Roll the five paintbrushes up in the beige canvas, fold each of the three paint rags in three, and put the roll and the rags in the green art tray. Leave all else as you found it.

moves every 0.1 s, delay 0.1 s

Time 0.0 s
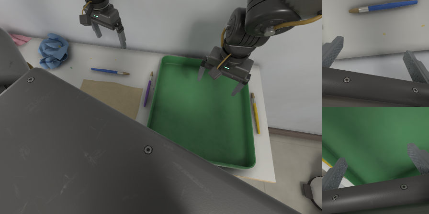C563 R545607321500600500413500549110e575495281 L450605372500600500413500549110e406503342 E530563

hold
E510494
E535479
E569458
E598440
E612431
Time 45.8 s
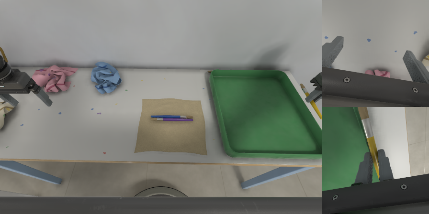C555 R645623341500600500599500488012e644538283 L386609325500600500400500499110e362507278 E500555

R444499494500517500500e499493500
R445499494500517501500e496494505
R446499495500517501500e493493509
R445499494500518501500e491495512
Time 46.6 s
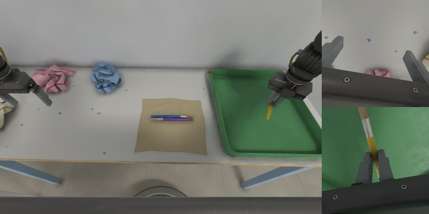C555 R603622336500600500583500444012e637532291 L386608325500600500400500499110e362506278 E500555

R446499494499517501500
R446500494499517500500
R447500494500517500500
R449502494500517500500
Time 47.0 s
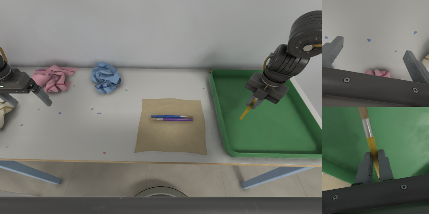C555 R582622334501600500568500427012e627531301 L386608325500600500400500499110e362506278 E500555

R450503493500517501500
R451504493500517501500e467500525
R451504493500517501500
R450504493500517500500
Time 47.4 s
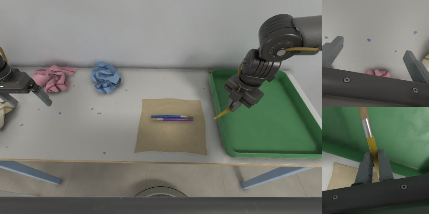C555 R563624331500600500550500413012e615532311 L386608325500600500400500499110e362506278 E500555

R450503493500517500500e459496523
R450503493500516500500e455490521
R451503493500516500500e454494519
R451503493500516500500e455500517
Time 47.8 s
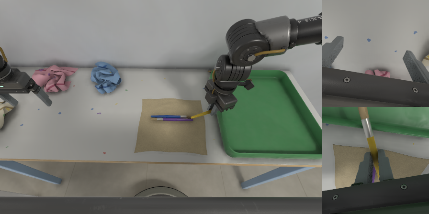C555 R546625329500600500532500405012e602530318 L386608325500600500400500499110e362506278 E500555

R451503493500517501500
R450504493500517501500
R450504493500517501500
R451505493500515500500
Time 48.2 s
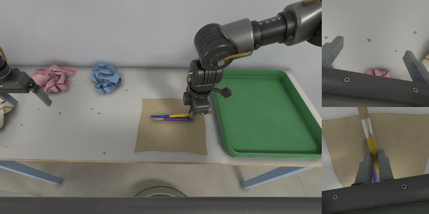C555 R526626326500600500510500400012e584531324 L386608325500600500400500499110e362506278 E500555

R458510496500510500500
R467517498
R481516500
R493511500
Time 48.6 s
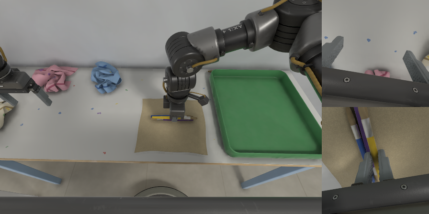C555 R510632324500600500498500400012e566537327 L386608325500600500400500499110e362506278 E500555

R499507500
R501507500
R501507500e498502500
R500507501
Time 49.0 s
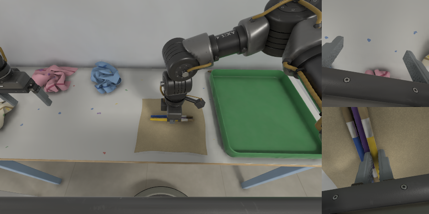C555 R510635324500600500498500400012e565539327 L386608325500600500400500499110e362506278 E500555

hold
R500502500
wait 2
R500500500500500500508
hold
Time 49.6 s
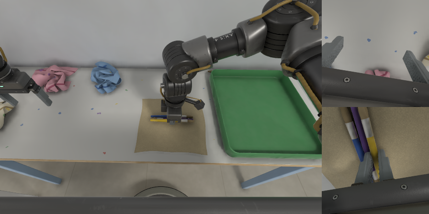C555 R510636324500600500498500400012e565540327 L386608325500600500400500499110e362506278 E500555

hold
hold
hold
hold
R501496499
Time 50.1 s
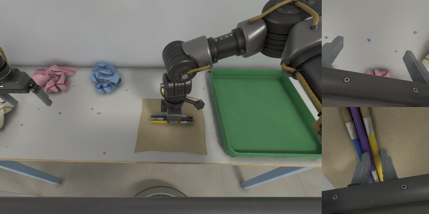C555 R510636325500600500498500400020e565540327 L386608325500600500400500499110e362506278 E500555

R501490499
R500485500
R499484500
R500488500
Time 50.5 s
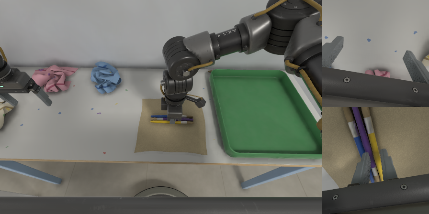C555 R510631324500600500498500400020e565537327 L386608325500600500400500499110e362506278 E500555

R501493500
hold
hold
hold
R518491510
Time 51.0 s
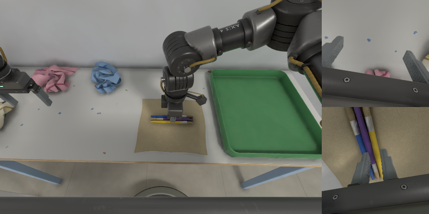C555 R510629324500600500498500400020e566535327 L386608325500600500400500499110e362506278 E500555

R536481520
R549474527
R549475527e546478489
R545483528502500500500
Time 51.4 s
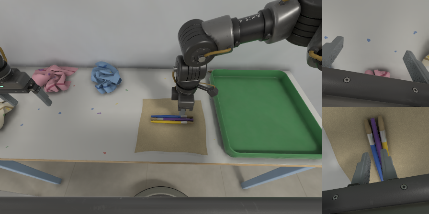C555 R523623332499600500498500400020e581529324 L386608325500600500400500499110e362506278 E500555

R541492531505500500500
R540498533506500499500
R542498534506500499497
R542498533507500499500
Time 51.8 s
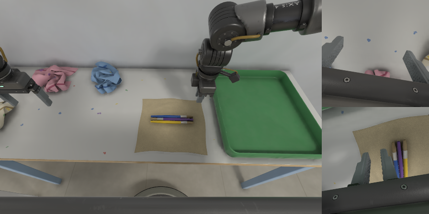C555 R540619344500600506498506400020e594527320 L386609325500600500400500499110e362507278 E500555

R541498533507500500500
R541498533507500500500e525498489
R540498534507501500500
R541497534507500500500
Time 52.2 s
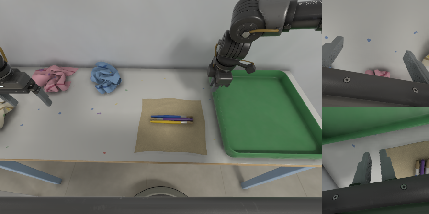C555 R556619357500599514499514401017e604527316 L386609325500600500400500499110e362506278 E500555

R540498533506500500500
R541498533506500499500
R540498533507500499497
R541497533507500500500
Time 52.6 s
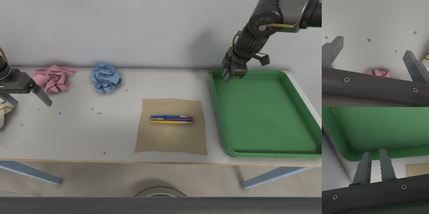C555 R569618369500598521498521402017e609528314 L386609325500600500400500499110e362507278 E500555

R540497533507500500500
R541497533507501500500e509503495
R540498533507500500500e506503497
R541497533507500500500
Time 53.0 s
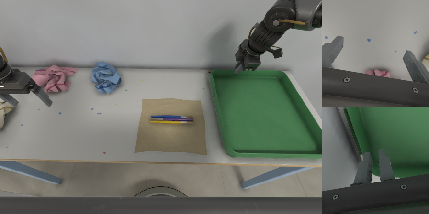C555 R587617384500595531498531405014e615530311 L386609325500600500400500499110e362507278 E500555

R538499532506500499500
R529505526505500499500
R518513519
R511518514501500500500
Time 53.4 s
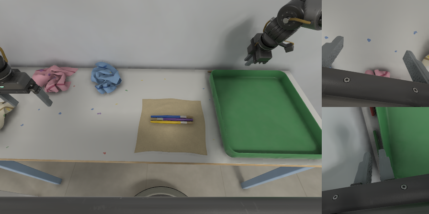C555 R600617394500593537499537407014e614533312 L386609325500600500400500499110e362507278 E500555

R508518513
R505512508
hold
hold
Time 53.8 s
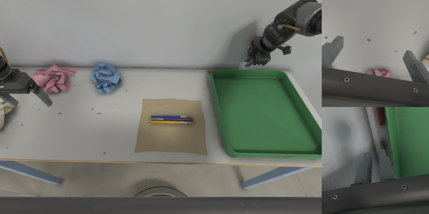C555 R604624399500593537499537407014e611539314 L386609325500600500400500499110e362507278 E500555

hold
R500500500
R500502501
R500504501
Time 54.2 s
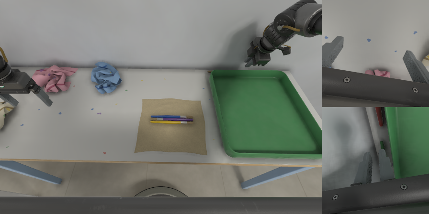C555 R604624399500593538499538407014e611539315 L386609325500600500400500499110e362507278 E500555

R500505500
R500506500
R500506500
R500506500
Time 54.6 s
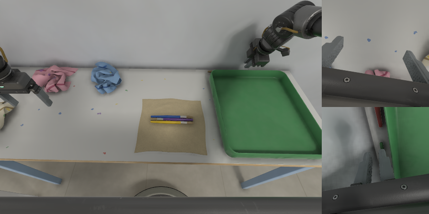C555 R604626399500593537499537407014e611540315 L386609325500600500400500499110e362507278 E500555

R500506500
R500506500
R500506500
R500506500
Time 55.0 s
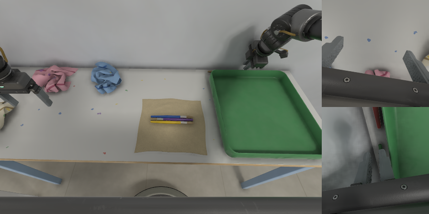C555 R604628399500593537499537407014e611542315 L386609325500600500400500499110e362507278 E500555

R500506500
R500506500
R500506500
R500504500
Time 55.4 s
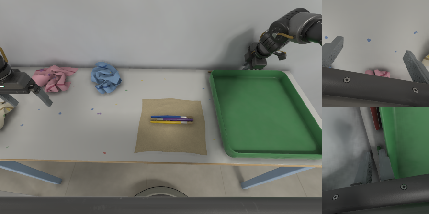C555 R604631399500593537499537407014e610544315 L386609325500600500400500499110e362507278 E500555

hold
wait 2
R500500498
R500500496
R500500495
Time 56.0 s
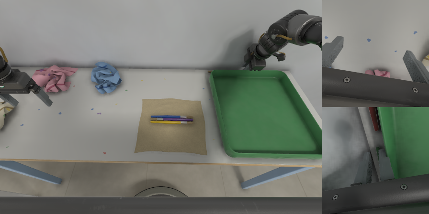C555 R604632399500593538499538407014e610544315 L386609325500600500400500499110e362507278 E500555

R500500495
R500500495
R500500495
R501501495
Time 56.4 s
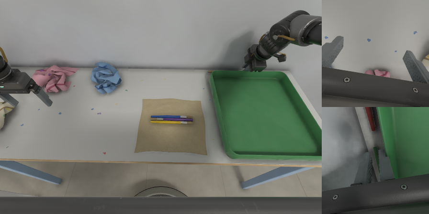C555 R603631398500593538499538407014e612544314 L386609325500600500400500499110e362507278 E500555

R500501494
R500501494
R500500495
R500500495
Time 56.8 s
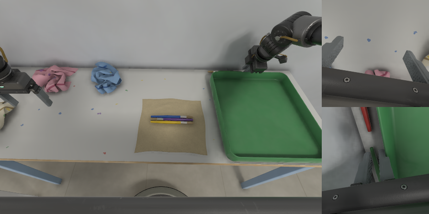C555 R604631396500593538499538407014e614543313 L386609325500600500400500499110e362507278 E500555

R500500495
R500500495
R500500495
R500500495
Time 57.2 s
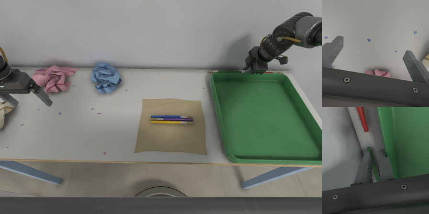C555 R603631394500593538499538407014e616543312 L386609325500600500400500499110e362507278 E500555

R500501495
hold
hold
hold
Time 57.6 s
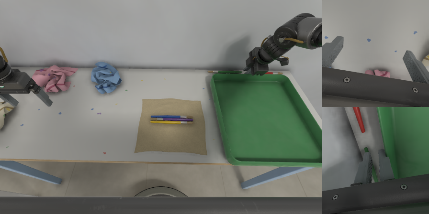C555 R604631392500593538499538407014e618542311 L386609325500600500400500499110e362507278 E500555

R488500503499500500503
R476500507499500500506e483499511
R466500511e477498514
R467500511500500500503e476499514
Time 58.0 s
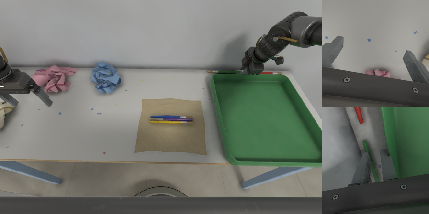C555 R596632394500593537499537407020e612542314 L386609325500600500400500499110e362507278 E500555

R467499510499500500500
R470500509
R477502508
R486506505
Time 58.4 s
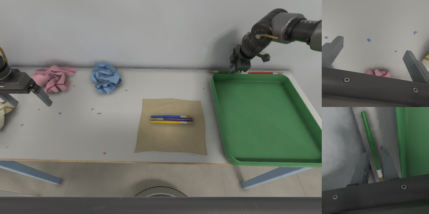C555 R585632398500593536499536407023e603543319 L386609325500600500400500499110e362507278 E500555

R492507504
R494508503
R495504502
hold
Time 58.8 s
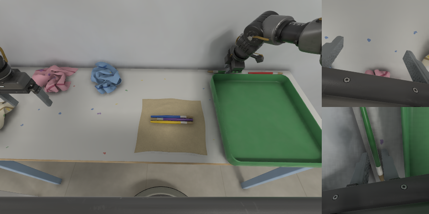C555 R582635399500593536499536407023e600545320 L386609325500600500400500499110e362507278 E500555

hold
hold
hold
R500501500
R500503501
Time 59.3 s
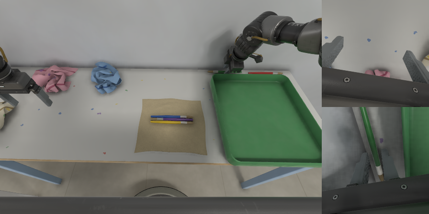C555 R582635399500593536499536407023e600545320 L386609325500600500400500499110e362507278 E500555

R500504502
R500504502
R500504501
R501504501
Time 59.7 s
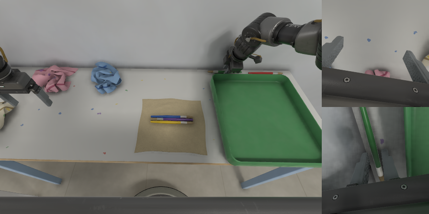C555 R582636400500593536499536407023e599546321 L386609325500600500400500499110e362507278 E500555

R501504502
R500504502
R499504501
hold
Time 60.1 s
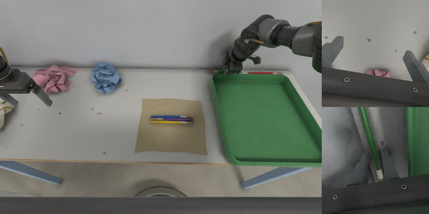C555 R582638400500593536499536407023e598548321 L386609325500600500400500499110e362507278 E500555

R500502500
hold
R500502500
R500500500
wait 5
R500500500500501500497
hold
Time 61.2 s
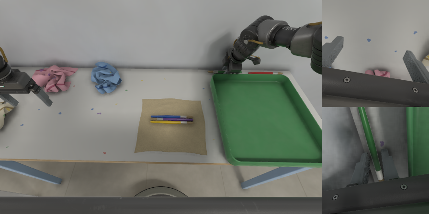C555 R582638400500593536499536407023e598548321 L386609325500600500400500499110e362507278 E500555

hold
R501501501500500500497
hold
R500501500
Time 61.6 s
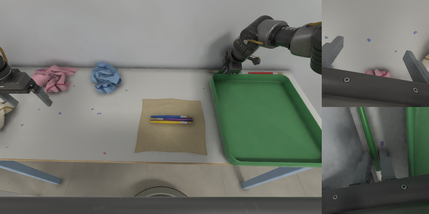C555 R582638401501593536498536407017e598548321 L386609325500600500400500499110e362507278 E500555

R499500498498500500500
R499500496497500500500
R500501495496500500500
R501501495495500500500
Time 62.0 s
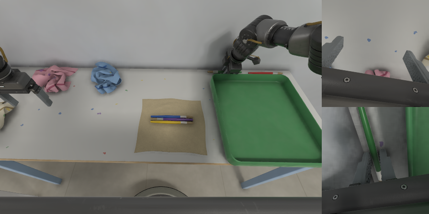C555 R582638400501594533498533406017e597548322 L386609325500600500400500499110e362507278 E500555

R501501495495500500500
R500502495495500500500
R500502495495500500500
R500502494494500500500
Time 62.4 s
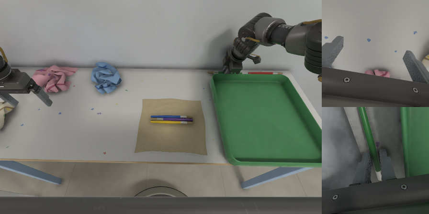C555 R582638398501596528498528404017e594548323 L386609325500600500400500499110e362507278 E500555

R500502494495500500500
R500503494495500500500
R500503495495500500500
R501503495494500500500
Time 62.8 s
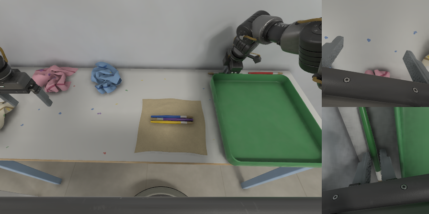C555 R582638397500597522498522403017e591548324 L386609325500600500400500499110e362507278 E500555

hold
hold
hold
hold
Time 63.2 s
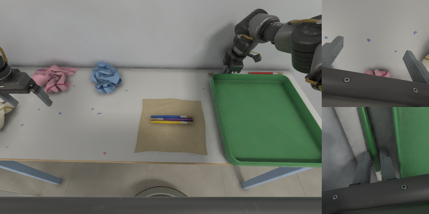C555 R582638396500598518498518402017e588549324 L386609325500600500400500499110e362507278 E500555

R500504498499500500497
hold
hold
R501504498499500500497
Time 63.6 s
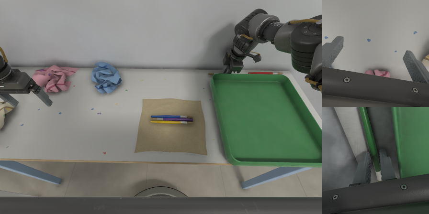C555 R582638396500598518498518402014e588549325 L386609325500600500400500499110e362507278 E500555

hold
R501504498499500500497
hold
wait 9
R500502499499500500507
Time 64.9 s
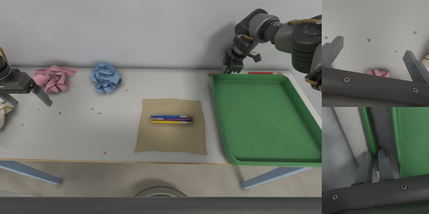C555 R582638396500598518498518402012e588549325 L386609325500600500400500499110e362507278 E500555

R500500499498500500500
hold
hold
R500500500
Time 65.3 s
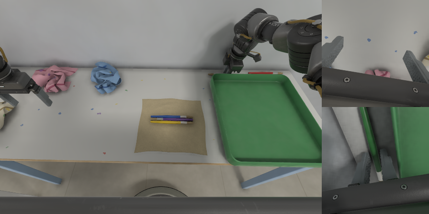C555 R581638395500599516498516401019e586549325 L386609325500600500400500499110e362507278 E500555

R501502500
R501503500
R501503500
R500501500
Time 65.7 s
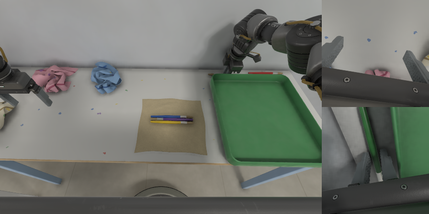C555 R582639395500599516498516401019e586550325 L386609325500600500400500499110e362507278 E500555

hold
hold
R500500500500500500497
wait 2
R500500500500500500497
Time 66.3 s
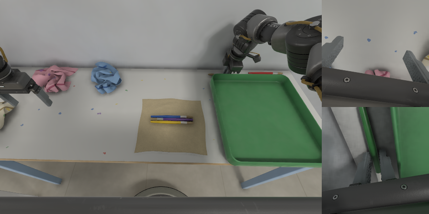C555 R582639395500599516498516401016e586550325 L386609325500600500400500499110e362507278 E500555

hold
R500500500500500500497
hold
R500500500500500500497
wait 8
R501490498
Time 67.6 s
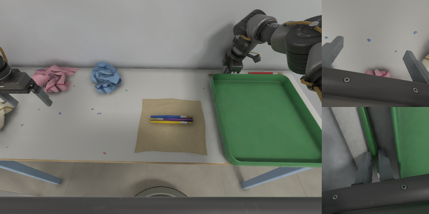C555 R582639395500599516498516401012e586550325 L386609325500600500400500499110e362507278 E500555

R500480497
R500472497
R499473495
R500473496
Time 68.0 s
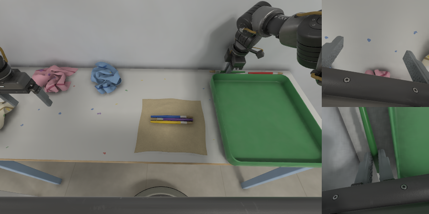C555 R582632394500599516498516401012e589545324 L386609325500600500400500499110e362507278 E500555

R498475494
R487484486499500500500
R475494476498500500500
R466500470497500500500
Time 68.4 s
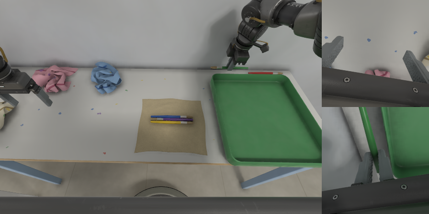C555 R577624389500599515498515401012e594537322 L386609325500600500400500499110e362507278 E500555

R465501469497500500500e505491497
R464502469497500500500
R465501469497500500500
R465501469497500500500
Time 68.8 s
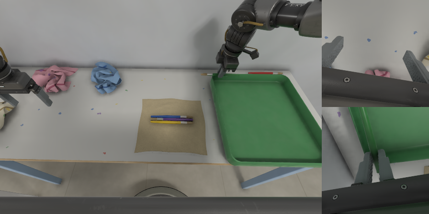C555 R563624377501599512498512401012e595535321 L386609325500600500400500499110e362507278 E500555

R466501469
R465502469497500501500
R465502470497500501500
R465501469497500500500
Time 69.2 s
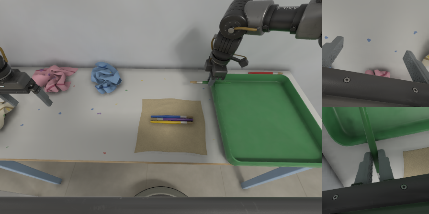C555 R550625365500600509498509400012e593535322 L386609325500600500400500499110e362507278 E500555

R465501469497500500500e485496504
R465501469e481491504
R465501469497499500500e479489504
R465501469497499500500
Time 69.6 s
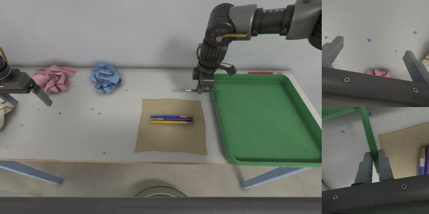C555 R538625354500600506498506400012e588533323 L386609325500600500400500499110e362507278 E500555

R465501469497500500500
R465502469497500501500
R465502469497500501500
R465502469497500500500
